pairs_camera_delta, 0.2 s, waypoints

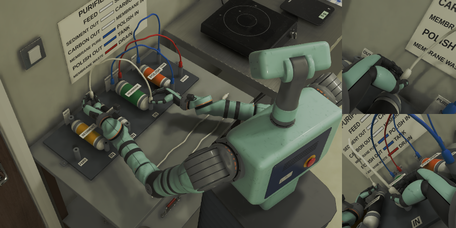R -73 -55 1733, -93 33 -17, -36 -73 58, 9, tips 14 31 104, 18 52 105, 3 53 104. L -307 -64 1739, -6 -65 75, 99 6 13, 6, tips 16 -30 103, 18 -52 105, 4 -46 105. Base. Camera 1411, 2 -62 -78

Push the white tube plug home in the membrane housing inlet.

R: position x=-1 y=+3 z=+3 rotation rx=-0.1 ry=+0.3 rz=-0.2 grip=-9 thumb thumb_x=-2 thumb_y=+22 thumb_z=-10 index index_x=-2 index_y=-17 index_z=-7 middle middle_x=+0 middle_y=-8 middle_z=-3 | L: position x=+0 y=-1 z=+2 rotation rx=+0.8 ry=-0.6 rz=-0.2 grip=-6 thumb thumb_x=+0 thumb_y=-21 thumb_z=-10 index index_x=-1 index_y=+15 index_z=-6 middle middle_x=+0 middle_y=+6 middle_z=-3 | base forward=+0 left=+0 turn_left=+0.0
